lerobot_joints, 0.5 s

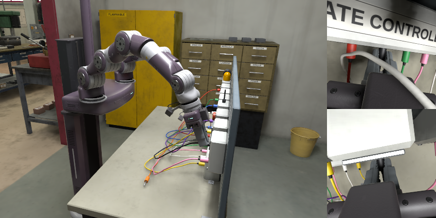R joints 25 55 -8 72 13 41 -33, 616 -410 201, 38 -1 -92, -1 -100 0, 13. L joints -25 58 21 58 17 16 13, 602 -93 52, 39 -27 -88, -1 -96 29, 13. Torso joints 714. Base. Camera 670 -1161 591, -24 91 -35, 96 27 2
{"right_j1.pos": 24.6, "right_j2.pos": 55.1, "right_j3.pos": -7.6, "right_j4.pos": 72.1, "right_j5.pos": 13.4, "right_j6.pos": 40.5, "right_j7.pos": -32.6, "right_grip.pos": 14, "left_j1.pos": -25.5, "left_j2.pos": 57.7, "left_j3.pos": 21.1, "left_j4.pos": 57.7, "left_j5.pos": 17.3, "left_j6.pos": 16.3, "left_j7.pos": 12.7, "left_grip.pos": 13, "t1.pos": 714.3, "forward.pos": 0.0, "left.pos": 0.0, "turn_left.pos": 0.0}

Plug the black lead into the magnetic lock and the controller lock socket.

{"right_j1.pos": 24.0, "right_j2.pos": 58.9, "right_j3.pos": -8.5, "right_j4.pos": 66.7, "right_j5.pos": 14.2, "right_j6.pos": 41.2, "right_j7.pos": -32.3, "right_grip.pos": 0, "left_j1.pos": -24.8, "left_j2.pos": 62.1, "left_j3.pos": 18.1, "left_j4.pos": 53.4, "left_j5.pos": 15.0, "left_j6.pos": 17.6, "left_j7.pos": 15.1, "left_grip.pos": 0, "t1.pos": 714.3, "forward.pos": 0.0, "left.pos": 0.0, "turn_left.pos": 0.0}
